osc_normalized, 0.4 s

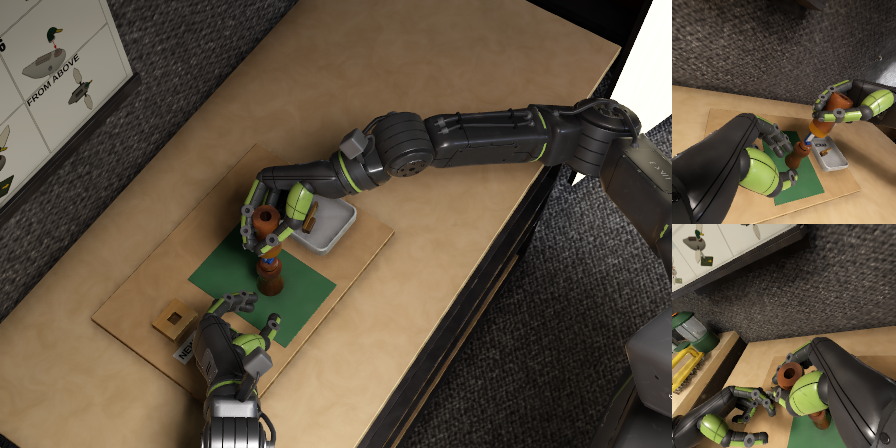R 565 -59 934, 4 85 -53, 99 -9 -7, 0, tips 15 38 123, 24 52 124, 6 52 124, -10 45 57, -22 42 51. L 528 -4 867, -8 -86 -51, -100 9 0, 23, tips 15 -28 125, 24 -66 125, 6 -66 125, -10 -40 66, -22 -39 60. Base. Camera 201 418 2006, 23 -44 -86, -86 -51 3

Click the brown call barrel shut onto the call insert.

[0.005, -0.011, -0.088, 0.014, -0.022, 0.014, 1.00, 0.000, 0.000, 0.000, 0.000, 0.000, 0.000, 0.000, 0.000, 0.000, 0.000, 0.000, 0.000, 0.000, 0.000, 0.000, 0.000, 0.000, 0.000, 0.000, 0.000, 0.000, 0.52, 0.000, 0.000, 0.000, 0.000, 0.000, 0.000, 0.000, 0.000, 0.000, 0.000, 0.000, 0.000, 0.000, 0.000, 0.000, 0.000, 0.000, 0.000]
